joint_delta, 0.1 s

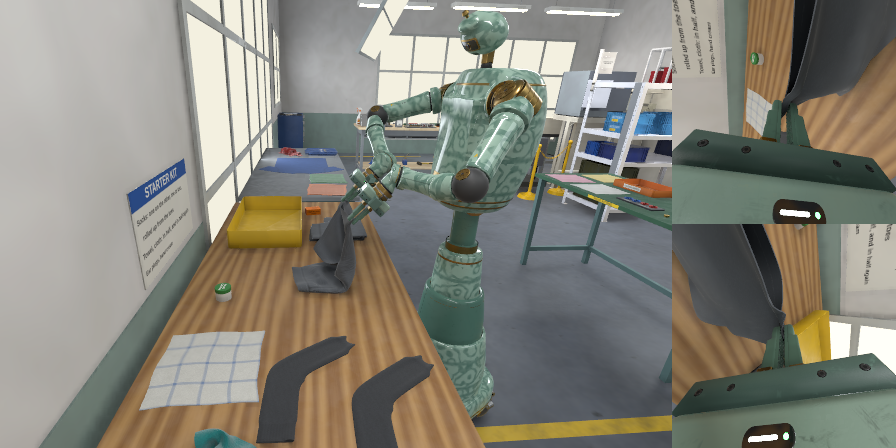R joints 76 18 -120 102 44 -85 50, 474 -69 1092, 71 0 -71, 71 -2 71, 4. L joints 41 36 -76 108 29 -85 12, 472 138 1089, 70 -1 -71, -71 1 -70, 9. Torso joints 598. Base. Camera 646 1290 1518, -9 -93 -36, -100 9 2

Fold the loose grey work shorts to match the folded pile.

R472496493494474490518497 L477499489492464515512496 B500500500
